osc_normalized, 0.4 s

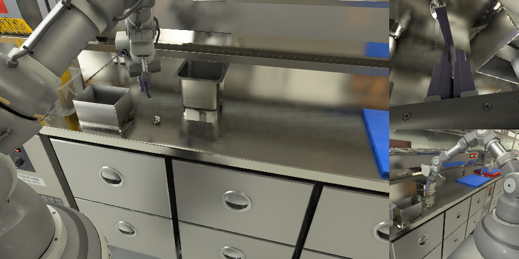R 435 431 143, 4 34 -94, -99 11 0, 8. Camera 171 -406 609, 37 71 -60, 87 -49 -3

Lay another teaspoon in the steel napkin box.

[-0.195, 0.219, -0.038, 0.014, 0.001, 0.451, 1.00]
